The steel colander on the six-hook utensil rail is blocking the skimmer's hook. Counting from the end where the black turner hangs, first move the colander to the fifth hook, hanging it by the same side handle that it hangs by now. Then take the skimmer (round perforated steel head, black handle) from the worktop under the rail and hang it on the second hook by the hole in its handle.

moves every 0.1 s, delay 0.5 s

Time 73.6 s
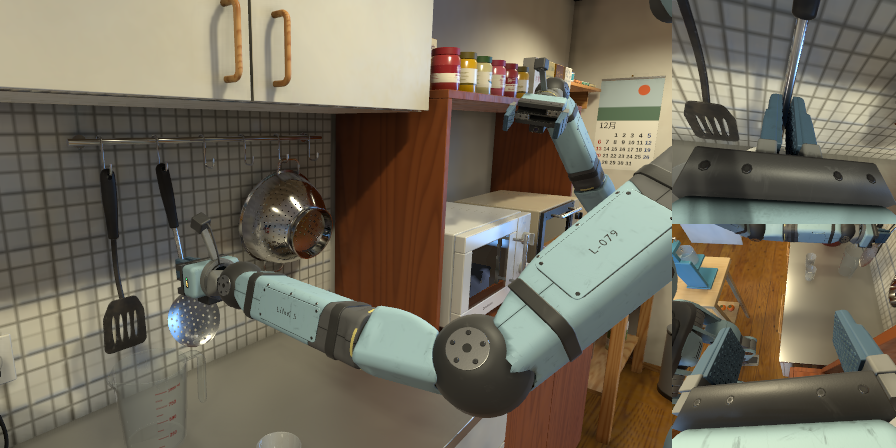C513 R605504501446543427417485553094e688564551 L427570456426503567567501574009e538564360

hold
hold
L499502500499500499539
hold
hold
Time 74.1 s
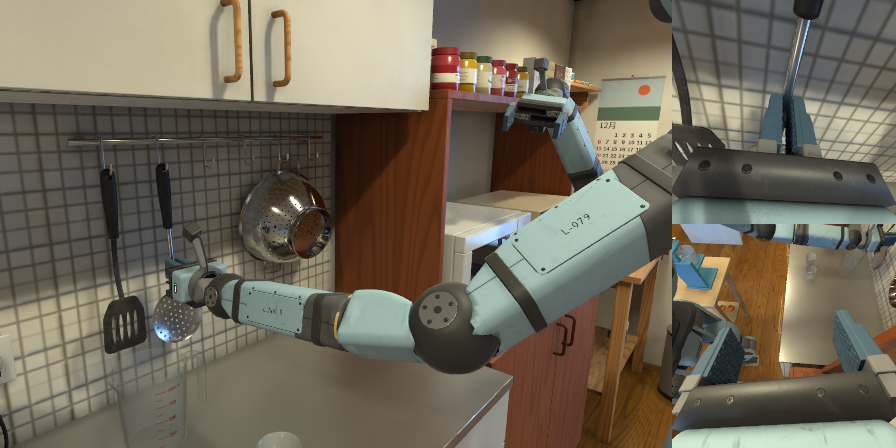C513 R605504501446542427417485553094e688564551 L421571462425494566566501575009e534560371

hold
hold
hold
L502499499
L510499492
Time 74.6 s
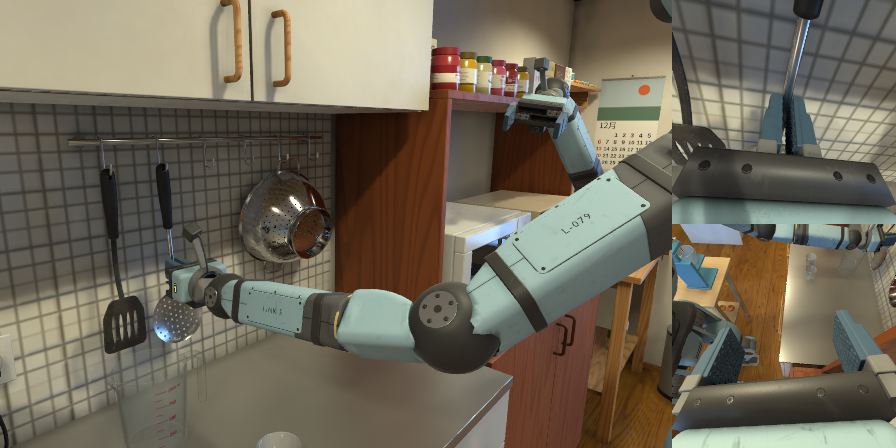C513 R605504501446542427417485553094e688564551 L421571462426494567567501575012e534560370

L519500483
L527497474498500498500
L533492469496500495500
L536487467493500492500
L536484468490500490500
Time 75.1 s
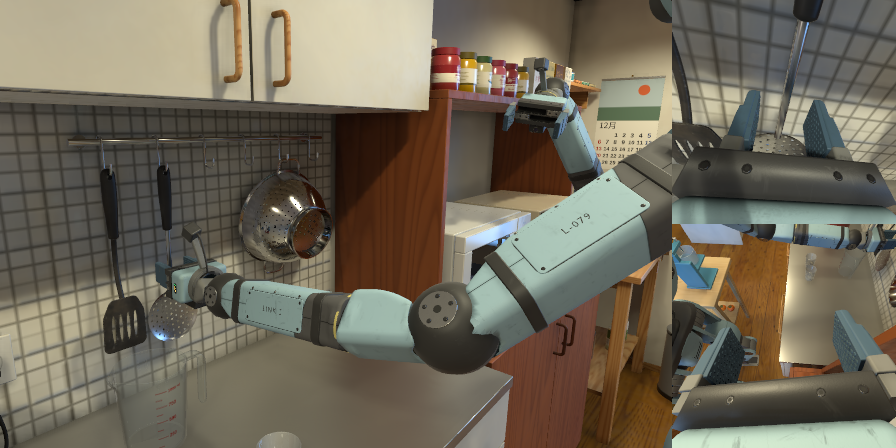C513 R605504501446542427417485553094e687564551 L421571461426495567567501574048e534560370

L534484470490500489500
L531485472491500489500
L524488478493500491500
L517492484494500494500
L509497492
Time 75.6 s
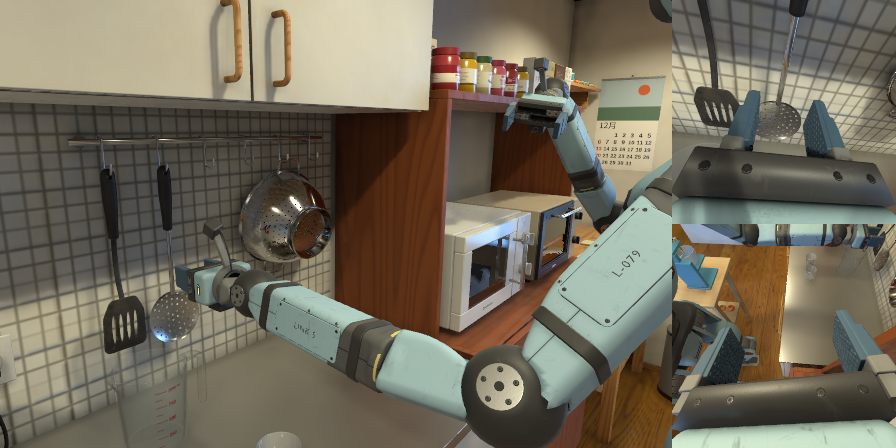C513 R605504501446542427417485553094e688564551 L437569447426506566567501575048e546571350

hold
hold
hold
hold
hold
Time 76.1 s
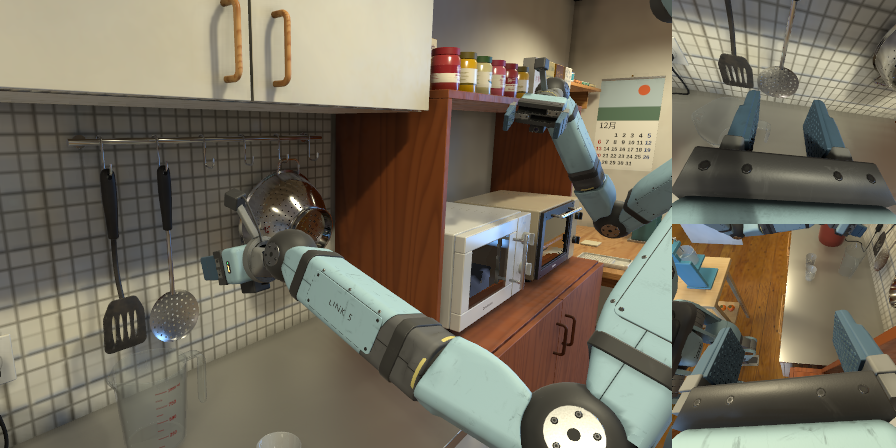C513 R605504501446542427417485553094e688564551 L452561434428529564566501575048e551569332

hold
L500500500
hold
hold
hold
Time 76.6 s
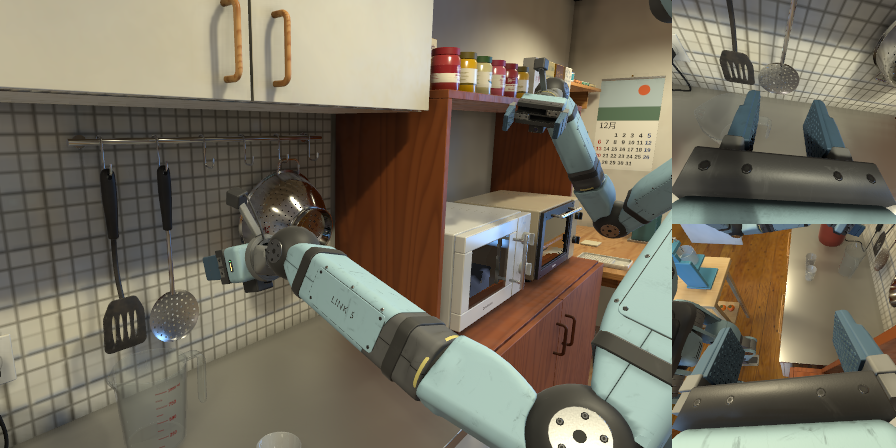C513 R605504501446542427417485553094e687564551 L453561433428529563567501575048e551568331

hold
hold
hold
hold
hold
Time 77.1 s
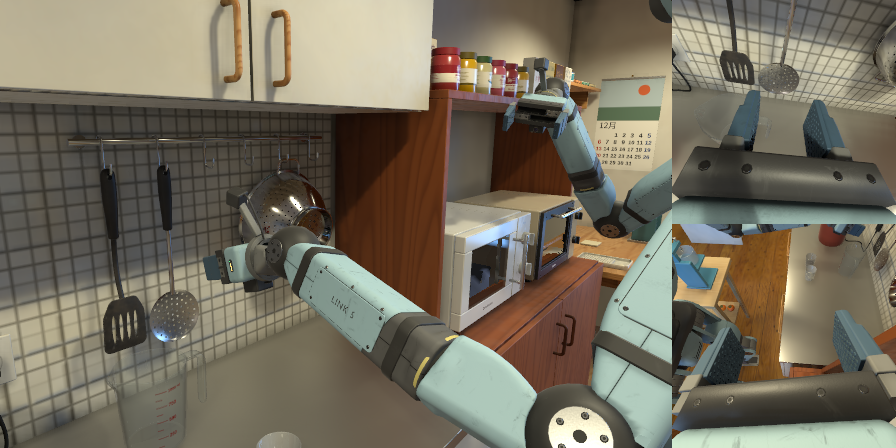C513 R605504501446542427417485553094e687564551 L453561433428529563567501575048e551568331

done
